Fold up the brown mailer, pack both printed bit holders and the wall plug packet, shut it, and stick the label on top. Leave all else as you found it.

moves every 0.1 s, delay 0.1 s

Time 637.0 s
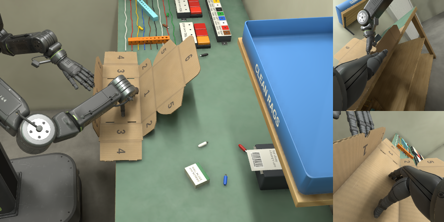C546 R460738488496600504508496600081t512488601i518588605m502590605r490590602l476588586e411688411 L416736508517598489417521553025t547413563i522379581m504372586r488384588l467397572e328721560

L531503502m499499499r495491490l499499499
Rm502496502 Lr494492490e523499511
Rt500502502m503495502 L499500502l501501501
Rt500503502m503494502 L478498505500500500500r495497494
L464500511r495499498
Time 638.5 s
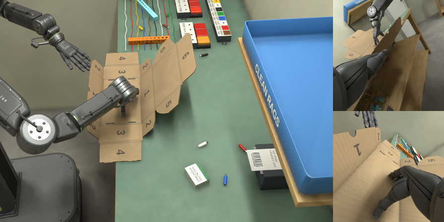C546 R460739488497600505509495600081t512487601i518588605m503590605r490590602l476588586e411688410 L403741541517598487421522558025t547413563i522379581m503371585r486381585l467397571e314698599

Rt500502503 Lr500501500
Rt501503502
Li500501501m500501501r500497497
Rt501504501m503491501 Lt501504505i501507507m500516513r500500499l500501501
Rt501505502 Lt497509510i502512512m500563519r502536515l501516512
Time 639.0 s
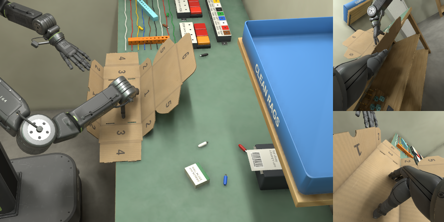C546 R460739488496600505509496600081t512487602i518588605m503591605r490590602l476588586e411688410 L403741541517598487421521558023t547414564i522381583m504374589r486382586l467397571e314698599

Rm503490502 Lt491515514i502522517m501591489r505577502l508553513
Rt501505502m503490502 Lt482516511m501577458r506582466l514570487
Rt501506502 Lt484511507i501511506m501537450r504551448l513554464
Lt489506502i500508504l509522462
Rt501506502m502490502 Lt496504500i500506502
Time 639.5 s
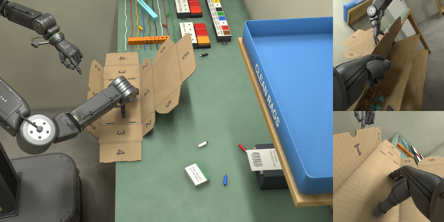C546 R460739488496600504509496600081t512488603i518588605m504589605r490590602l476588586e411688410 L403741541517598487421521558000t528431579i525403600m505467557r492469554l481469552e314698599

Lt499503501m500499497r500499496l501499494
L507500505499503499500t501503502i500502501l500500498
Rm500493502 L524501517497508497500t500502501
Rt501505502 L540503527495512495500t500501500
Rm500495502 L549504529495513494500
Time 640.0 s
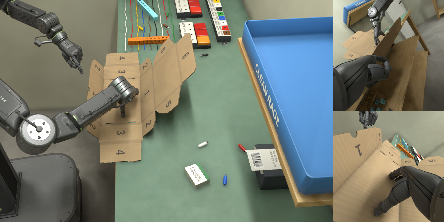C546 R460739488496600504508496600081t512490603i518588605m505587605r490590602l476588586e411688411 L409741545518597483427525563000t527434580i524407602m504466554r492468550l482469546e322695605

Rm499495502 L549502523496509494500
Rm499496502 L544497509497505496500
Rt501504501m499497501 L538491498498503498500
Rm498498501 L533486491499503500500
Rm498499501 L532483488500505500500
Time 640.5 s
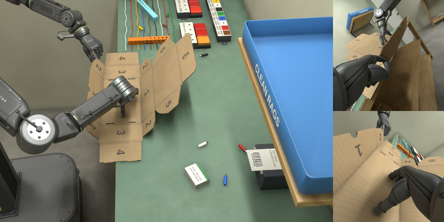C546 R460739488496600504508496600081t512491604i518588605m505587605r490590602l476588586e411688410 L427739549522595477434531569000t527434579i525408602m504466554r492468550l482469546e338694608

Rt502503501 L530484484500509500500
Rm498499502 L528486479501513500500
Rt502502501m498500502 L524490473500516500500i499498499
L519494469500517500500
Rm498501501 L511499465500517500500
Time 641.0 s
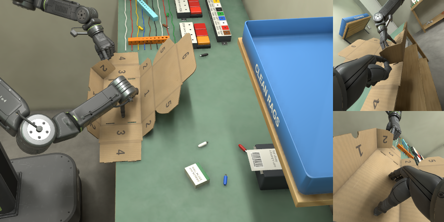C546 R460738488496600504508496600081t512491604i518588605m504587606r490590602l476588586e411688410 L439734540517595474448531580000t527434579i524410603m504466554r492468550l482469546e354698602

Rm498502501 L503503465500516500500i500497498
Rt502501500m497502500 L495508467500515500500i500497498
Rm497503500 L491507473500512500500i501497498
Rm497503500 L493499482i501497499
Rt502500500m497503500 L497485491500500500500i501497499
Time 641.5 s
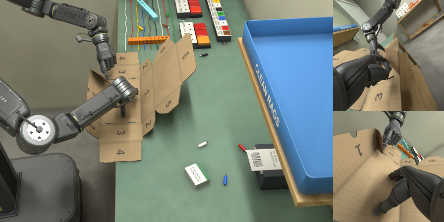C546 R460739488496600504508496600081t512491603i518588605m504588605r490590602l476588586e411688410 L438736527511595471465531589000t527434579i523407601m504466554r492468550l482469546e362701596

Rm497504500 L500468500501492500500i501497499
L502457509502487501500i501498500
L504453517502484501500i501499500
Rt502500500m498504501 L510462527501486501500i500503502
L520479539500491500500
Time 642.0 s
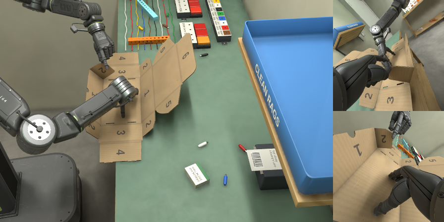C546 R460739488496600504508497600081t513490603i518588605m503589605r490590602l476588586e411688410 L439720532515596476451528582000t527434579i525404601m504466554r492468550l482469546e362696602

L528494549499495500500i500503501
L533502556499497499500
Rt502499499 L534505557499498499500i500501500
Rt502500499 L534505557499498499500
Rm499503500 L529504548499499499500
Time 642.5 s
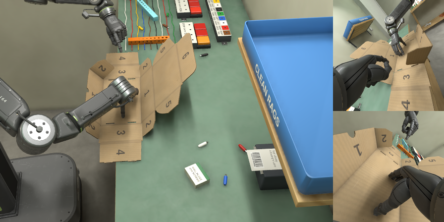C546 R460739488496600504508496600081t513490603i518588605m503589606r490590602l476588586e411688410 L452720554517595475447530579000t527434579i524408602m504466554r492468550l482469546e364691605

Rt505502500 L518503531
Rt504504502
Rt505504502
Rt504504502m499503500
Rt503504501
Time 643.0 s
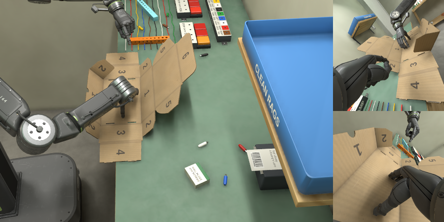C546 R460739488496600504508497600081t514490603i518588605m503590605r490590602l476588586e411688410 L456720562517595474447531579000t527434579i524408602m504466554r492468550l482469546e366691604

Rt502503500
hold
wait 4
Rm499502501
L506504501500499500500
Rm499501501 L523516505500498500500
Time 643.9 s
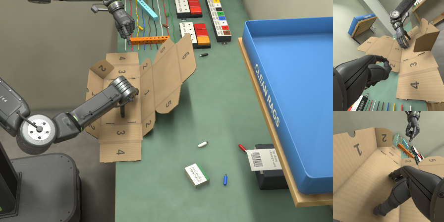C546 R460739488496600504508497600081t514491603i518588605m503590605r490590602l476588586e411688410 L457720562517595475446531579000t527434579i524408602m504466554r492468550l482469546e366691604

Rt501502500 L538530506
Rm500501500 L544543499
L538548489500502500500
L521546477501504499500
L504536472501504499500
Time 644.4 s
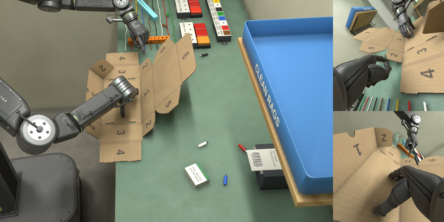C546 R460739488496600504508497600081t514491602i518588605m504590605r490590602l476588586e411688410 L472737561517595474447531579000t527434579i524408602m504466554r492468550l482469546e381693590

Rt500502501 L487516475
Rt499502501 L476496481
L470484481500501500500
L471480476i503496499
Rt499504500m500503501 L475483469501499501500i503495498
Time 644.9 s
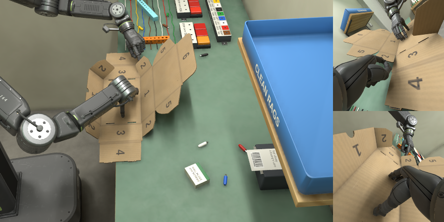C546 R460739488496600504508497600081t513490603i518588605m502589605r490590602l476588586e411688410 L463737552517595473449532580000t527434579i522411603m504466554r492468550l482469546e373697593

L482486465501496500500i504495498
Rm501502501 L488491463500493500500i504495498
L493496462499492500500
L500502462499491500500i503496499
L507507463500491500500i501497499
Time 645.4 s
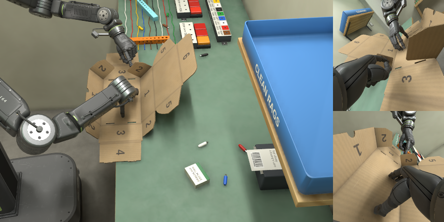C546 R460739488496600504508497600081t514492602i518588605m503591605r490590602l476588586e411688410 L459733536519595476441531575000t527434579i526407602m504466554r492468550l482469546e370700592

Rm500500501 L513512467500491500500
L514509475500493500500
Rt498502501 L507493488500499500500i500499499
L500473500501505500500i499500499
Rm500499501 L496456509502511501500i499500500
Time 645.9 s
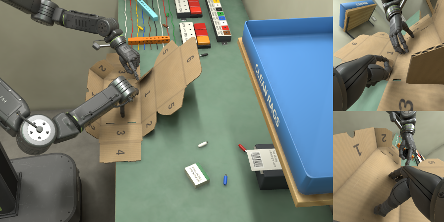C546 R460739488496600504508497600081t514492603i518588605m503591605r490590602l476588586e411688410 L463733527521595477437531571000t527434579i526406601m504466554r492468550l482469546e374702586

Rt498502500 L494451517502513502500i499500500
L486458528502508503500i499500500
Rt498502500m501499501 L475470540503500503500i499502501
L465484549503491503500
Rt497502500 L459492553503486503500
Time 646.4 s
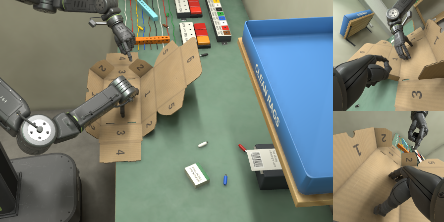C546 R460739488496600504509497600081t514492602i518588605m503590605r490590602l476588586e411688410 L455717540516597480440526576000t527434579i524407601m504466554r492468550l482469546e370694598

L456497555503483503500e445481544
L460498550503484503500
L473499534
L487499516501495502500
hold
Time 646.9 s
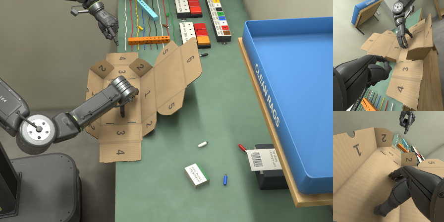C546 R460739488496600504509497600081t513492602i518588605m503590605r490590602l476588586e411688410 L441716557517598486426522564000t527434579i524407602m504466554r492468550l482469546e352688611

Rm501498500
hold
Rt497502500
Rm501498501
L499500500
Rm501498502
hold
L500500500
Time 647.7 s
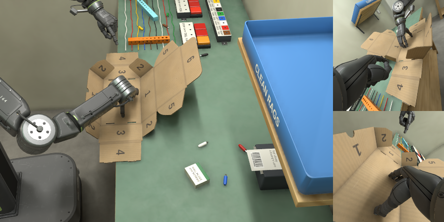C546 R460739488496600504509497600081t513492602i518588605m503590605r490590602l476588586e411688410 L441716557516598486426521564000t527434579i524407602m504466554r492468550l482469546e352687612

hold
Rm501497502
hold
hold
hold
hold
hold
hold
hold
hold
Rm501497501
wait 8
Rt498502501
hold
hold
hold
hold
R497506499
R495506499 B503500500
R491506498t499502500 B507500500
R488506498 B510500500
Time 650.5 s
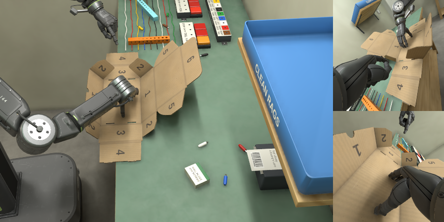C546 R460739488496600504509497600081t512492603i518588605m503590605r490590602l476588586e412688410 L441716557516598486426521564000t527434579i524407602m504466554r492468550l482469546e353688612

R487506497 B511500500
R487506497m500498501 B511500500
R488506498 B510500500
R491506498t497502500 B506500500
hold
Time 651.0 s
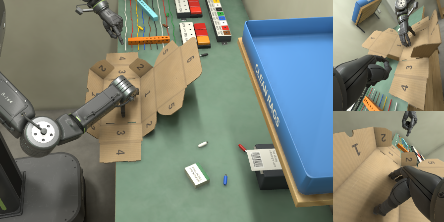C546 R460739488496600504508497600081t514491603i518588605m505589605r490590602l476588586e414688408 L447716558516598486426521564000t527434579i524407602m504466554r492468550l482469546e358687613

Rm498499501
Rt497502500
hold
hold
R500500500500500500500
hold
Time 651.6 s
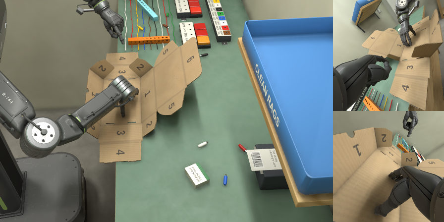C546 R460739488496600504508497600081t512492602i518588605m503590605r490590602l476588586e414688407 L447716558516598486426521564000t527434579i524407602m504466554r492468550l482469546e358688613

Rt499502500
hold
hold
Rt501500501m500498501
hold
R499501499
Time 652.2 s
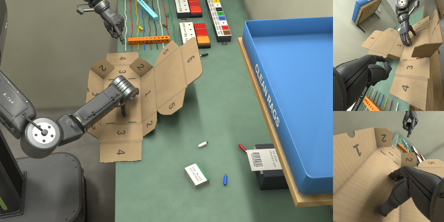C546 R460738488496600504508497600081t511493603i518588605m503590606r490590602l476588586e414688407 L447716558516598486426521564000t527434579i524407602m504466554r492468550l482469546e358687613

R499504499t502500500
R500507499499499501500
R499508499499499502500m500499500
R499508499
Rm500499500
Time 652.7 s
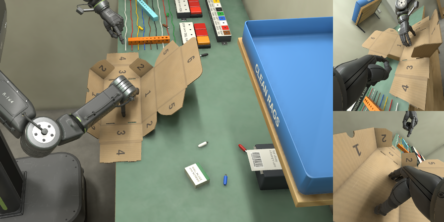C546 R460738488496600504508497600081t513493603i518588605m503589605r490590602l476588586e414688408 L447716558516598486426521564000t527434579i524407602m504466554r492468550l482469546e358687613

R499508499499500501500
Rt501501500
Rt501501500
Rm500500501
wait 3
Rm499500502
hold
hold
